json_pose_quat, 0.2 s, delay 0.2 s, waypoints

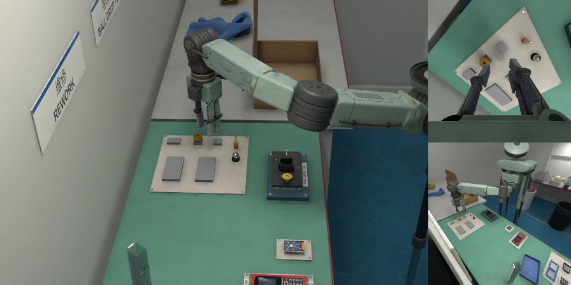R 768 -198 84, -1 0 -100, -63 78 1, 38. Base. Camera 892 1244 1059, -8 -81 -58, -99 13 -4
{"arm": {"position": [0.768, -0.198, 0.084], "rotation": [0.005, 0.335, -0.942, -0.002], "gripper": 0.038}, "base": [0.000, 0.000, 0.000]}

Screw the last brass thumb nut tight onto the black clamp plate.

{"arm": {"position": [0.787, -0.220, 0.081], "rotation": [-0.001, 0.392, -0.920, -0.001]}, "base": [-0.001, 0.000, 0.000]}
